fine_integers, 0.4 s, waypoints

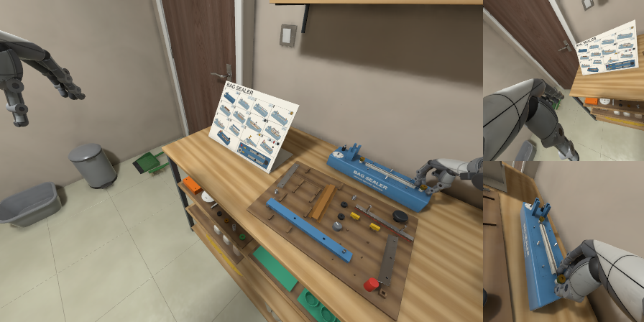R 613 -600 83, 4 -1 -100, 100 4 4, 22, tips 15 32 135, 26 70 136, 7 69 135, -11 43 71. L 472 398 414, 0 0 -100, -100 0 0, 104, tips 9 10 133, 25 -112 135, 6 -113 135, -11 -113 131. Base. Camera 138 4 570, 76 5 -65, 6 -100 0
61332,-59953,8346,21505,22481,311,2153,1547,3215,13475,2573,7036,13582,653,6939,13536,-1065,4345,7102,47190,39789,41358,22199,-22210,-29,10370,876,1001,13306,2488,-11244,13485,649,-11259,13531,-1133,-11326,13128,0,0,0

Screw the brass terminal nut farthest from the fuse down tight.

61498,-60045,8400,14464,27665,457,2021,1518,3233,13473,2575,6778,13489,654,6970,13521,-1067,4349,7070,47250,39842,41398,22209,-22208,-11,10370,876,1001,13306,2488,-11244,13485,650,-11259,13531,-1132,-11326,13128,-25,11,-4
